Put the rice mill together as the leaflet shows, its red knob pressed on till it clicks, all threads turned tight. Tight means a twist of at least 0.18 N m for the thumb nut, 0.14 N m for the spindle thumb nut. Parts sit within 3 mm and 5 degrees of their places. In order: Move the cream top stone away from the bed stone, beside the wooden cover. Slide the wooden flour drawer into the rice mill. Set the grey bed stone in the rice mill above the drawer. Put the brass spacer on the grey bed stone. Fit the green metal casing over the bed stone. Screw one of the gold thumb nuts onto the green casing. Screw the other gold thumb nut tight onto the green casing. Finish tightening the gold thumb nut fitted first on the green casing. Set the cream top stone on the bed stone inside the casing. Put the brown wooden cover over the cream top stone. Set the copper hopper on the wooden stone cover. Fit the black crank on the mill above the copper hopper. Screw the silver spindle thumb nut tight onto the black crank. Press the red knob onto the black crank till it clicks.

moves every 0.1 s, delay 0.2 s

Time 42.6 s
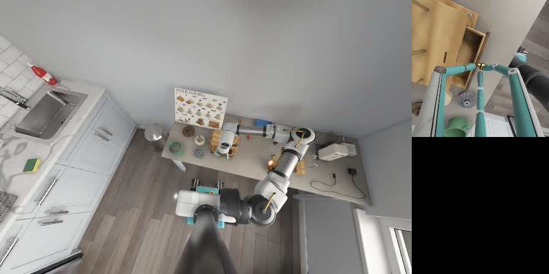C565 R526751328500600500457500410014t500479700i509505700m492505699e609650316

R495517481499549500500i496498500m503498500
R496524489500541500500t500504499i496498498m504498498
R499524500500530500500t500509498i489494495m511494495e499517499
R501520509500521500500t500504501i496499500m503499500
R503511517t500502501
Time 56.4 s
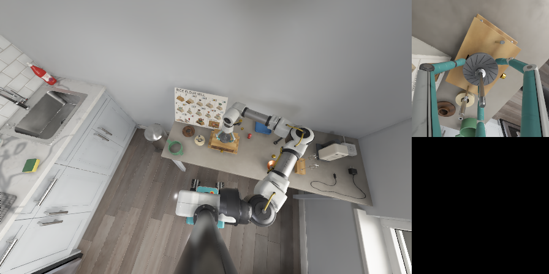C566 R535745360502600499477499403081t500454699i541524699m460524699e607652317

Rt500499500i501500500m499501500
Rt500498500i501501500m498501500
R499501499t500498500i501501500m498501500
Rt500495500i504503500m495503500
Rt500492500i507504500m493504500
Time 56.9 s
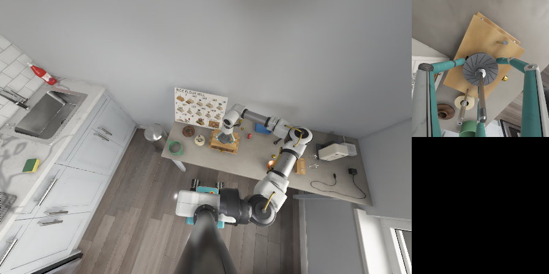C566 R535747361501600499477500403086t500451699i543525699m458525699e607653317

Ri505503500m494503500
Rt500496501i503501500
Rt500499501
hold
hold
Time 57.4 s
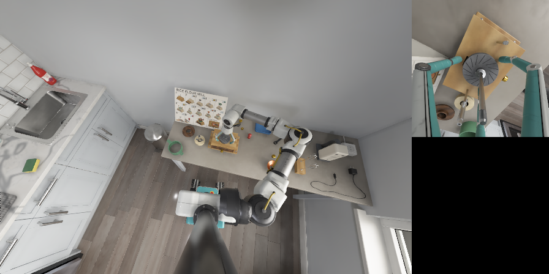C566 R535747361502600499477499403102t500442700i550529699m451529699e607653317

hold
R499488499
R499476499
R499461499
R499450499
R499443499
R499440499
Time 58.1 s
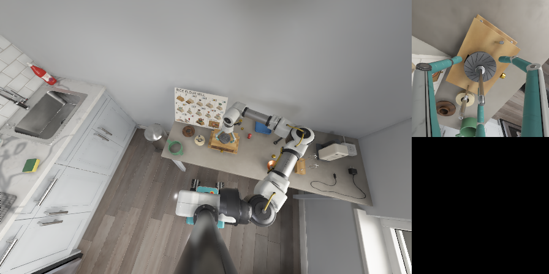C566 R535738360501600499477500403102t500442700i550529699m451529699e608649316

R499439500e503470494
R502439502t500503500i497498500m503498500e504472493
R514448511t500508500i493496500m507495500e506476491
R529461521t500512500i489494500m511493500
R543484531t500512500i489494500m511494500
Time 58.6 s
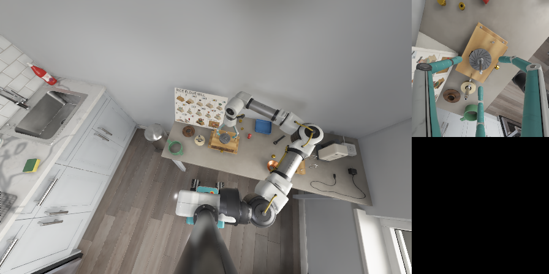C565 R535719361501600500477500403098t500444700i548528699m452528699e609641315

R551505537t500512500i490494500m510494500
R551526538500500501500t500512500i490494500m510494500
R549541536t500512500i490494500m510494500
R545550534t500512500i490494500m510494500
R543555531t500502500i498499500m501499500
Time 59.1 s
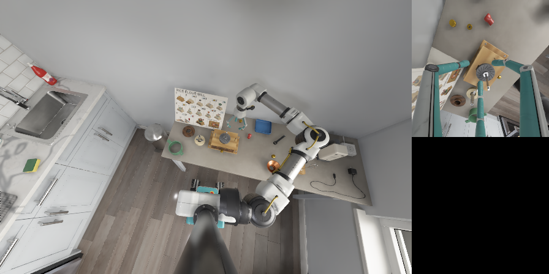C565 R554718375500600499477499403056t500466700i530517699m471517699e614642311

R541557531502500500500t500511497i487492497m513493497
R540558530t500503500i498499500m502499500
R538557527i497498501m503499501
R534554524t500510498i488493497m512493497
R524546517t500500501i500500501m500500501
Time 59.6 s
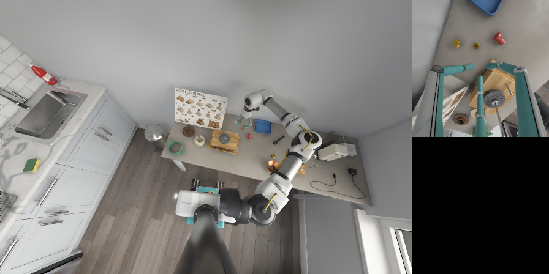C566 R570740387500600499477499403036t500476699i521512699m479512699e614653312

R514536510t500498501i503502501
R506523504
R502512501t500498500
hold
hold
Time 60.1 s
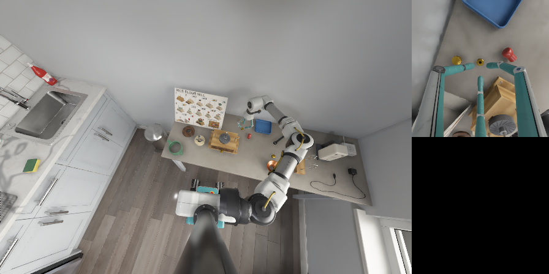C566 R576754392500600499477499403035t500476700i521512700m479512700e612660313

hold
hold
R500507499
R501515500
R501525500e495511503
R501529500
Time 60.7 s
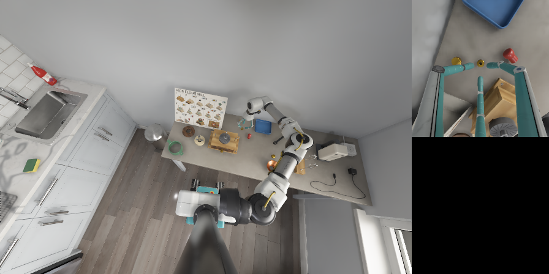C566 R577756392500600500477500403036t500476700i521512700m479512700e612660313

R499528500
R499524499
R499515499
hold
hold
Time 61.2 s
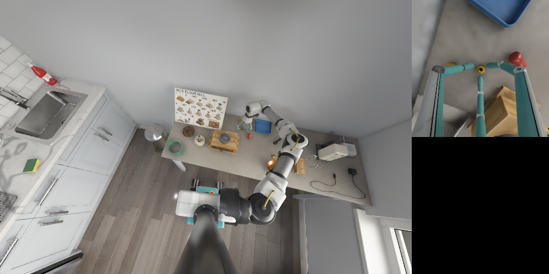C566 R577767392500600500477500403036t500476700i521512700m479512700e609665314

Rt500503500i497499500m502498500
Rt500509500i493496500m507496500
Rt500502499i497498499m503498499
Rt500507498i490494497m510494497
Rt500512496i484491494m516491494
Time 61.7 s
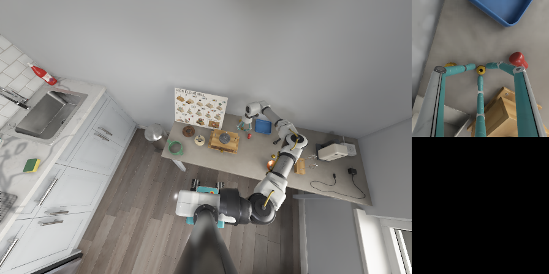C565 R577767393500600500477500403026t500482699i517510699m483510699e610665315

Rt500514496i483490494m517490494
R499501498i486492495
hold
R499500498
R499493498
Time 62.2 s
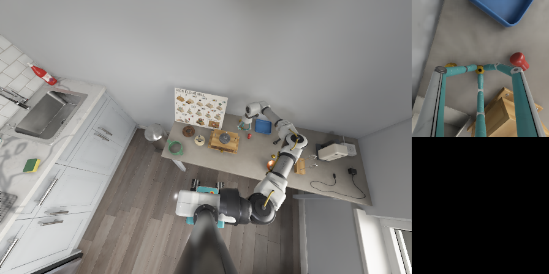C565 R577767393500600500477500403018t500484698i513507698m488508698e610665314

R499484498
R499472498
R499462499
R499462499m513490495
R499467499
R498477499
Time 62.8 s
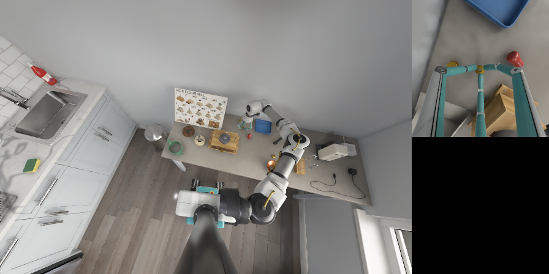C566 R577759392500600500477500403018t500484698i513508698m488508698e611661313

hold
hold
hold
R499498499
hold
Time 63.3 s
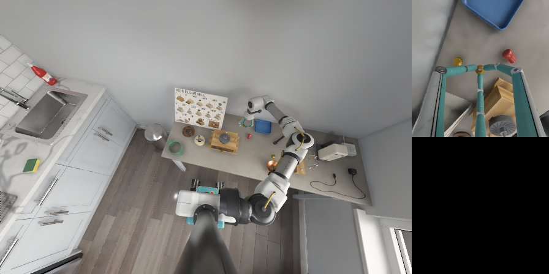C566 R577753392500600500477500403018t500484698i513508698m488507698e612659313

hold
R493491494i487491496m513490495
R485482488
R473468480
R464457472
R457449467
R453445464
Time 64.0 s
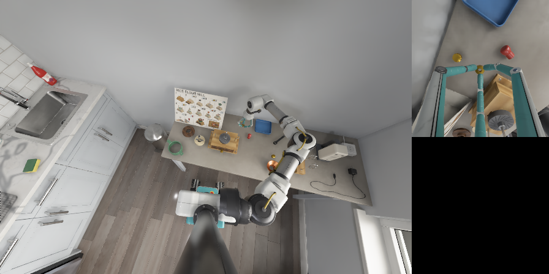C566 R574749390500600500477500403018t500484698i513507698m488507698e613656312

R452443463e501471497
R451443462e499473499
R449445461e496473501
R448447460e492474504
R448454459i487490494
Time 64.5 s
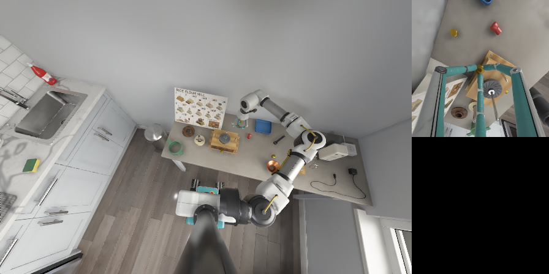C566 R557728377500600501477501403018t500484698i513507698m488507698e615646310

R450462461
R460481469
R474499480
R486508489
hold
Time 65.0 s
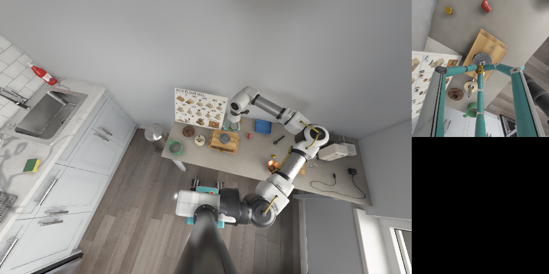C565 R537712362500600501477501403018t500483698i513507698m488507698e610637313

hold
hold
Rm512489495
hold
hold
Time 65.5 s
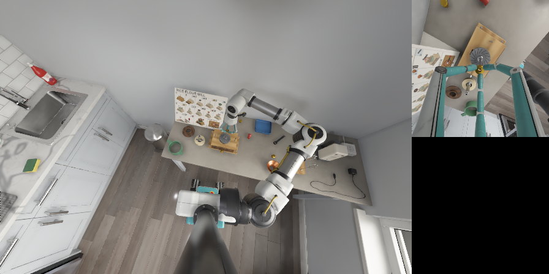C565 R535715360500600500477500403018t500483698i513507698m488507698e610638314

R498502498
R498504498
R498505497
R498505498
R498504498
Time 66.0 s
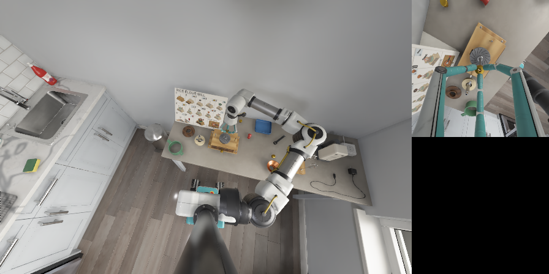C565 R535715360500600500477500403018t500483698i513507698m487506698e610639314

R499504499
hold
hold
hold
hold
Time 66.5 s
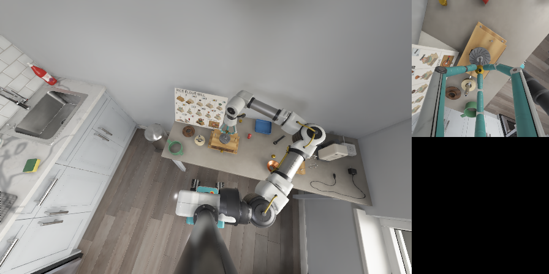C565 R535717360500600500477500403018t500483698i513507698m487506698e610640314

R498502499
R498504499
R498505499
R499504499
R500503498
R501501498
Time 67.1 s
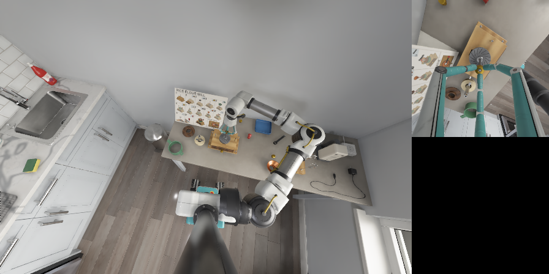C566 R535719360500600500477500403018t500483698i513507698m487506698e610640314

R501501500
R499500502t500512497i489490495m513490494
R496499501
R495499500
R496499498
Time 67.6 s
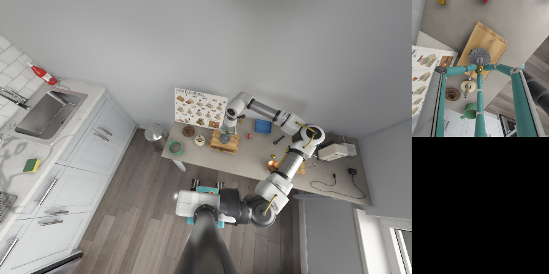C565 R535720360500600500477500403018t500483698i512507698m487506698e610641314

R498499496
R501499497
R502499498
R501500500i487492495m511490495
R499500500
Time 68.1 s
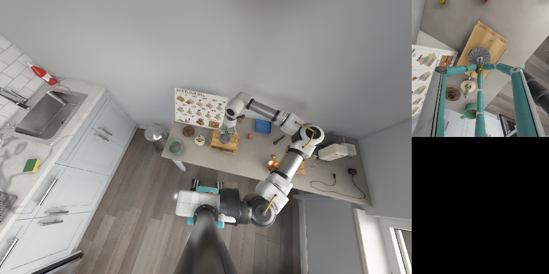C566 R535720360500600500477500403018t500482699i514505698m488506698e610641314

R498501500
hold
hold
hold
hold
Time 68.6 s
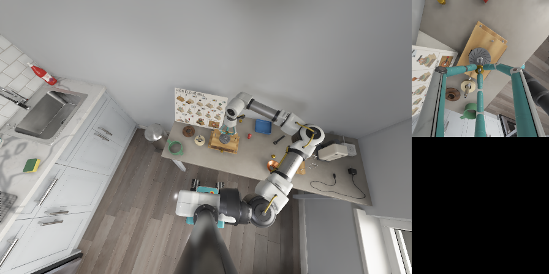C565 R535720360500600500477500403018t500482699i513506698m488506698e610641314

R499507499
R499515499
R499524499
R499529499
R498531499
R498532499
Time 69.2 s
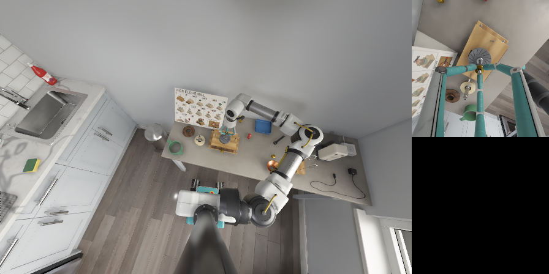C565 R535724360500600500477500403018t500483699i513506698m488506698e610643315

R498532499
R499530499
R499524499e501509500
R499517499t500510497i491493497m508492497
R499510499t500503499i497498499m503497499
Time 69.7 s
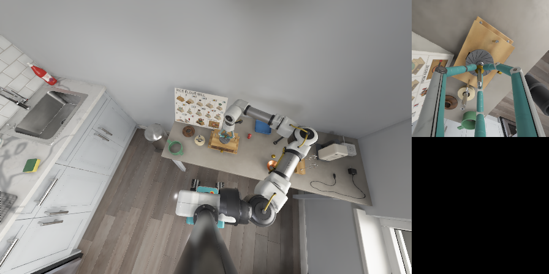C565 R535738360500600500477500403018t500483699i513506698m488506698e609650316

Rt500499500i501500500m499500500
Rt500499500i501501500m499501500
Rt500498500i501501500m499501500
Rt500498500i502501500m498501500
Rt500496500i503502500m497502500
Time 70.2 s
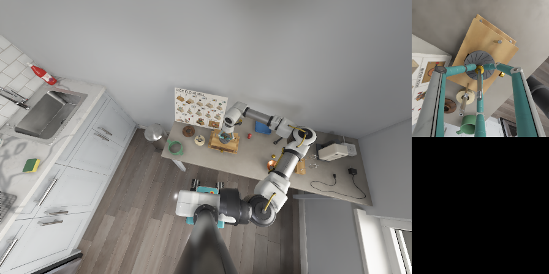C565 R535741360500600500477500403021t500481699i514507698m486507698e609650316

Rt500497500i504502500m496502500
Ri504503500m496503500
Ri503503501m497503501
Rt500499501m498502501
Ri501501501m498501501
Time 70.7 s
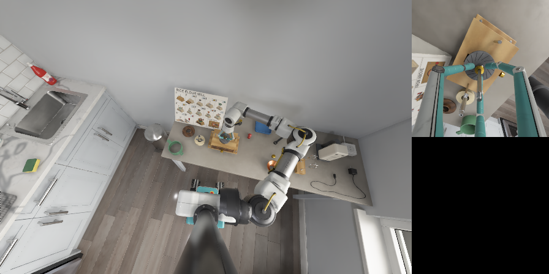C565 R535741360500600500477500403032t500477699i519510698m481510698e609650316

Rt500499500
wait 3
R498488499
R498476499
R499460499
R499449499
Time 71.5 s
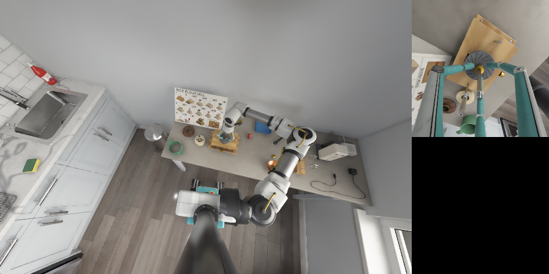C566 R535740360500600500477500403036t500475699i521512700m479512699e609650316

R499442499
R496439499500499500500
R485443497500494500500m500501500
R470450494500487500500t500497500i503502500m497502500
R450469491500479499500t500492500i508505500m492505500e469482521
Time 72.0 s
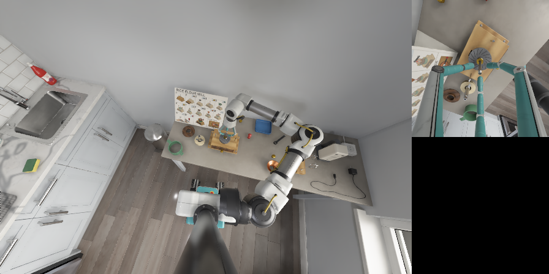C565 R534720360500600500477500403036t500475699i521512700m479512699e610642314

R435488489500472499500t500487500i512507500m488507500
R426505488499468499500t500484500i514508500m486508500
R423515487499466500500t500483500i515509500m485509500
R423521487500466500500t500483500i515509500m485509500
R423525487500466501500t500483500i515509500m485509500
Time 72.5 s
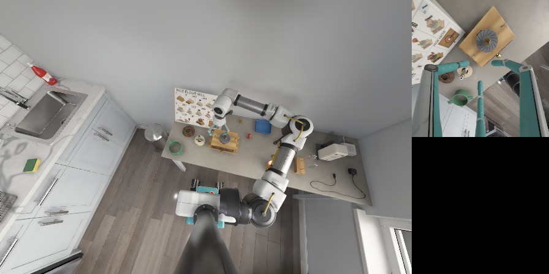C565 R511713357501600500512500401074t500456699i537522700m463522700e593637325

R424527487500466501500t500483500i515509500m485509500
R424528487500465501500t500486500i513507500m487507500
R424529487501465501500
R424529487501465501500e434516514
R424529487501466501500
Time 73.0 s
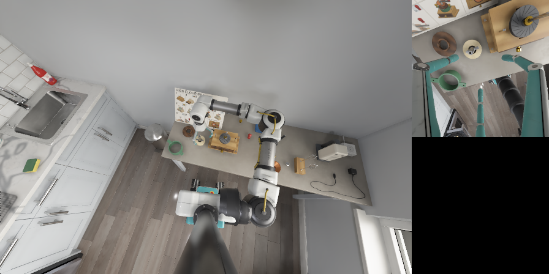C566 R483724352501600499555499417124t500431699i559534700m441534700e569643335

R425529487501466501500
R425529487500466501500
R426529487500466501500
R429529487501467501500
R435530488501470501500
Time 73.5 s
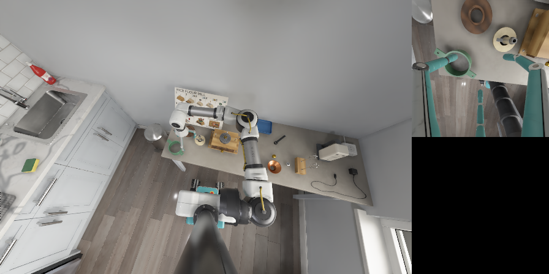C566 R458733348500600499584499446125t500431699i560534700m440534700e547647337

R451529491501478501500
R469527494501486501500
R485519497
R495511499
hold
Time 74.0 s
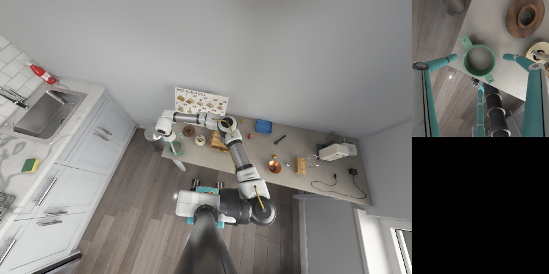C566 R438745344500600500597500476125t500431699i560534700m440534700e525657334

R500501499
hold
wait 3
R501499498
hold
hold
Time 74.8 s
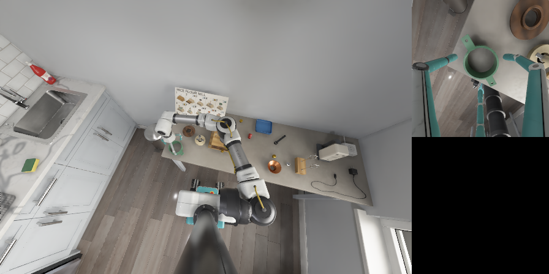C566 R437746344500600500597500477125t500431699i560534700m440534700e525658334

hold
hold
R500507500
R501516501
R501526501
R500530501
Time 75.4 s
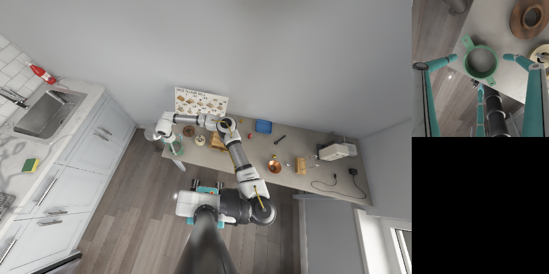C566 R437748345500600500597500477125t500431699i560534700m440534700e525658334

R500529500
R500524500
R500516499
hold
hold
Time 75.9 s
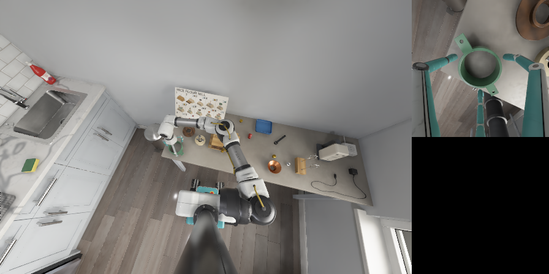C566 R438757345500600500597500477125t500431699i560534700m440534700e524664334

Rt500503500i498499500m502499500
Rt500509500i493496500m507496500
Rt500512500i490495500m510494500
Rt500501500i499500500m501500500
Rt500510500i488493500m512493500
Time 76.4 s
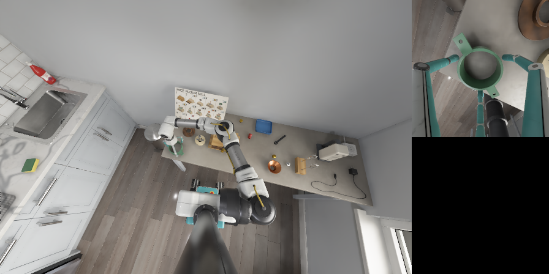C566 R438759345500600500597500477110t500439699i553531700m447531700e523665333

Rt500525498i469482497m530483497
Rt500542494i450471489m550471489
Rt500543493i449469488m550471488
Rt500539494i452470489m547472489
Rt500533496i459472492m541475492
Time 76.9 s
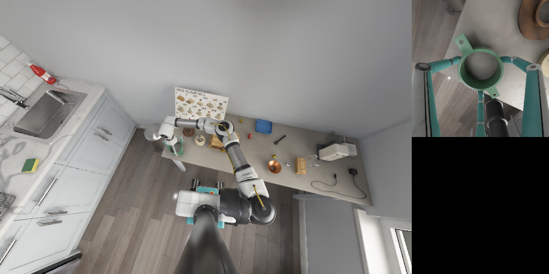C566 R438759345500600500597500477103t500443699i550531700m451530700e524665333

R500497499t500528497i464475494m535477494
R500491499t500525498i469478495m531480495
R500482499t500523498i471479496m528481496
R500470499t500522499i472480497m527482497
R500463499i473480497
R500462499i471479496m528482496
R500467499t500524499i470478496m530482496
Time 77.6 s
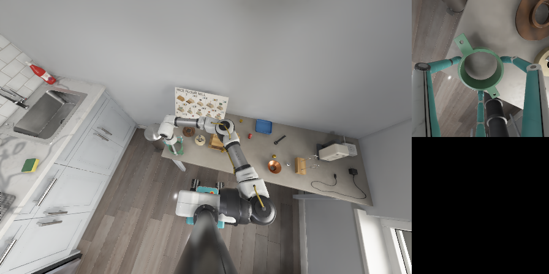C566 R438754345500600500597500477104t500442699i551531700m450530700e524661334

R500476499t500526498i468478495m531481495
hold
Rt500527498i467478495m531480495
hold
Rt500526498i468478495m530481496
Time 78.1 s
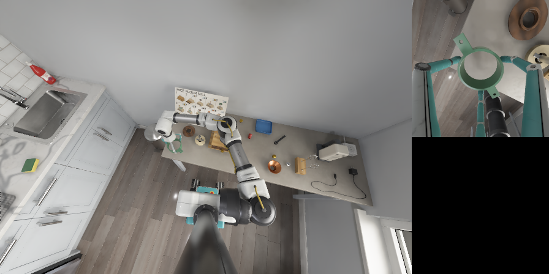C566 R438744345500600500597500477104t500442699i551530700m451529700e525656335

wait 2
R509493500500499500500
R521486502500497500500
R539476505500494500500
R554469507500492500500t500525498i469479496m529481496
R565463508500490500500
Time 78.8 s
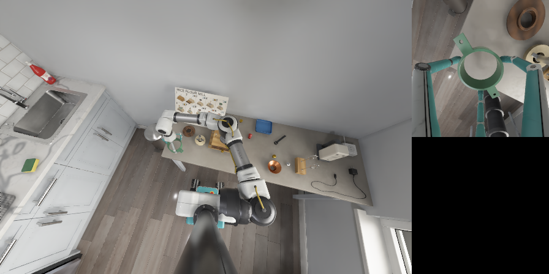C566 R441742345500600500598500478104t500442699i551530700m451529700e531654336

R570460509500489499500
R572458509500489499500
R572458509500488499500
R573459509499489499500
R572458509499488500500
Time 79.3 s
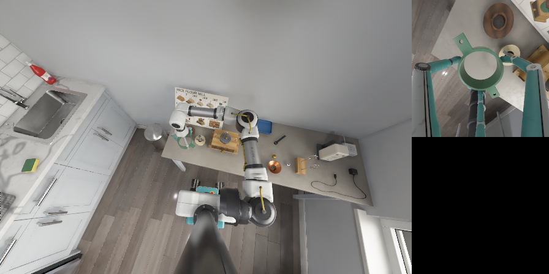C566 R462730349499600501600501490104t500442699i551530700m451529700e551647337

R573458510499489500500
R572459510500488500500
R573461510500489499500
R573464510500488499500
R575469510500489499500e559489469
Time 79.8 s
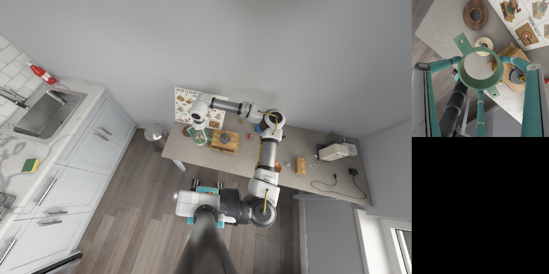C566 R490715353499600500600501505104t500442699i551530700m451529700e577640332

R577474510500488499500
R577484510500489499500
R573497509500489499500
R557518508500492499500t500526498i469478495
R538538505
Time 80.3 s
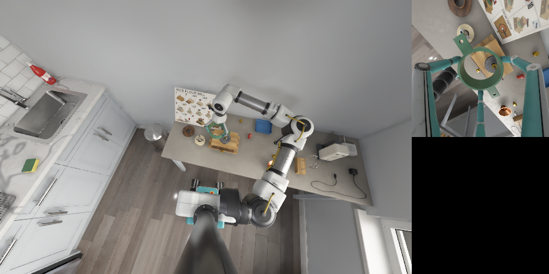C566 R519704358499600501598501521104t500442699i551530700m451529700e600636321

R519552502500497500500
R507558500e507527497
R501556499e504525499
R499551498e503522499
R498542498
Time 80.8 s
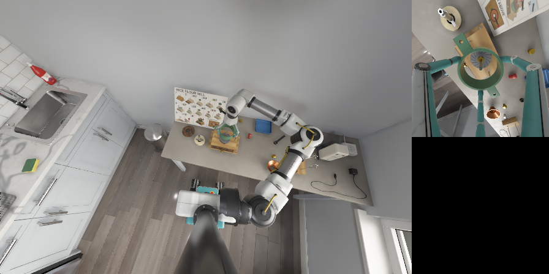C566 R535720360499600500596501529104t500442699i551530700m451529700e610646314

R498532499t500525498i470478496m528481496
R498520499
hold
hold
hold
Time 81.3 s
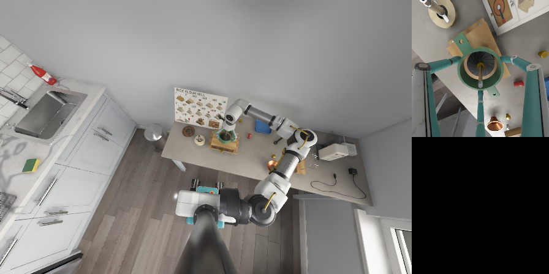C566 R535735360499600500596501529104t500442699i551530700m451529700e610652314

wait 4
R498498499
hold
hold
R498502499
R498505498
R498508498t501526498m528480496
R499509498
